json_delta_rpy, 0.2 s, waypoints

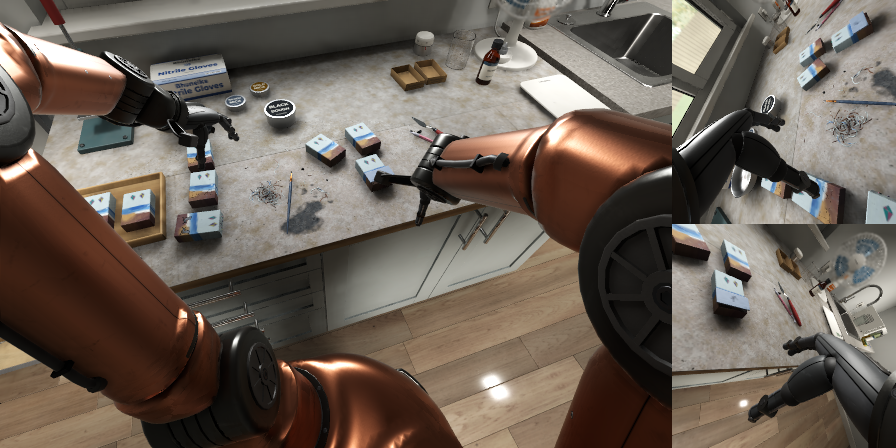R 467 51 94, 0 0 -100, 100 0 0, 81, tips 13 -11 103, 20 89 104, 5 90 105, -8 33 57. L 368 467 133, 0 0 -100, -100 0 0, 81, tips 13 11 103, 20 -89 104, 5 -89 105, -9 -34 56. Camera 44 33 568, 51 26 -82, 46 -89 0

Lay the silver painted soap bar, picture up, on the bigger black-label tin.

{"right": {"position": {"x": 0.0, "y": 0.0, "z": -0.1}, "thumb": {"thumb_x": -0.1, "thumb_y": 0.3, "thumb_z": 0.1}, "index": {"index_x": -0.4, "index_y": 0.1, "index_z": 0.0}, "middle": {"middle_x": 0.1, "middle_y": 0.0, "middle_z": 0.0}, "ring": {"ring_x": 0.0, "ring_y": 0.0, "ring_z": -1.4}}, "left": {"position": {"x": -6.4, "y": -0.2, "z": -2.9}, "rotation": {"roll": -1.0, "pitch": -0.2, "yaw": 2.0}, "grip": 0.98, "thumb": {"thumb_x": 0.0, "thumb_y": -10.0, "thumb_z": 2.0}, "index": {"index_x": 0.0, "index_y": 7.0, "index_z": 2.0}, "middle": {"middle_x": 0.0, "middle_y": 5.0, "middle_z": 0.5}, "ring": {"ring_x": 0.0, "ring_y": 0.0, "ring_z": -0.1}}}
